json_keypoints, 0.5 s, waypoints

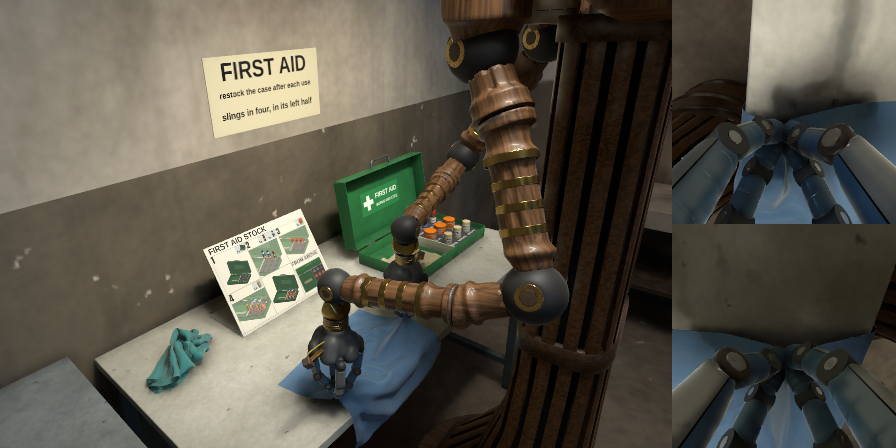R 328 59 863, 1 -5 -100, -73 68 -4, 0, tips 0 -8 180, 10 1 181, 2 11 179, -11 0 180. L 316 439 863, 1 6 -100, 68 73 5, 1, tips 0 10 180, 12 0 181, 3 -11 179, -10 1 179. Base. Camera -231 1122 1678, 56 -73 -40, -81 -59 -5
{"right": {"points": [327.4, 64.5, 982.4, 335.5, 52.2, 862.9, 320.9, 65.8, 862.2], "thumb": [0.0, -8.5, 179.5], "index": [10.5, 0.8, 181.1], "middle": [1.9, 11.2, 179.3], "ring": [-10.6, 0.0, 179.5]}, "left": {"points": [314.8, 432.2, 982.7, 322.8, 446.5, 863.4, 308.6, 431.3, 862.4], "thumb": [0.0, 9.8, 180.5], "index": [11.5, 0.0, 180.7], "middle": [3.0, -10.6, 179.3], "ring": [-10.4, 1.0, 179.4]}, "base": [0.0, 0.0, 0.000]}

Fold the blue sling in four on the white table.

{"right": {"points": [329.6, 50.6, 1042.5, 337.2, 42.1, 922.6, 322.8, 56.0, 922.4], "thumb": [0.0, 17.2, 162.1], "index": [-27.9, 0.4, 151.8], "middle": [0.2, -23.5, 153.7], "ring": [25.1, -0.3, 153.8]}, "left": {"points": [324.1, 430.3, 1043.2, 331.6, 438.9, 923.3, 317.6, 424.5, 923.1], "thumb": [0.0, -17.3, 161.7], "index": [-26.2, -0.2, 153.0], "middle": [0.1, 24.5, 153.3], "ring": [24.8, 0.3, 153.6]}, "base": [0.1, 0.0, 0.000]}
